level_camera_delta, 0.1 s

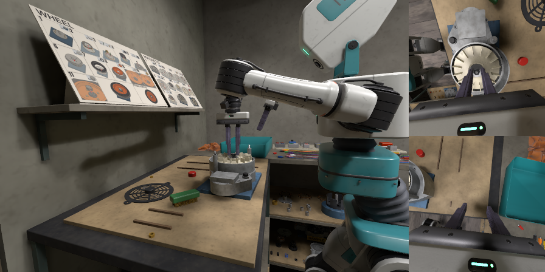R 320 89 1114, -35 93 14, 37 0 93, 60. L 117 163 796, 0 100 -1, -94 0 35, 24. Base. Camera 1153, 0 11 99, 100 3 0

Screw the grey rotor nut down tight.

R500500500 L500500500501441500500 B500500500
